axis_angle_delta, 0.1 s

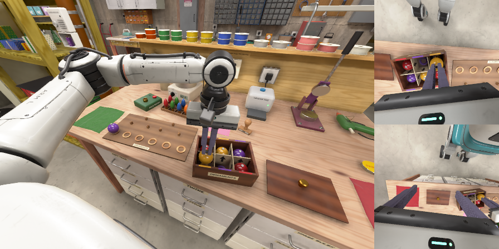R 332 -243 331, 0 0 -100, 0 100 0, 128. L 425 114 118, 0 0 -100, -30 95 0, 8. Base. Camera 145 40 466, 68 36 -64, 47 -88 0

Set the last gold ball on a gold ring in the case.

right position: 0.0 0.0 0.0
left position: 0.0 0.0 -3.3; rotation: -0.17 -0.82 -0.54 0.1; gripper: 0.6
base: 0.0 0.0 0.0
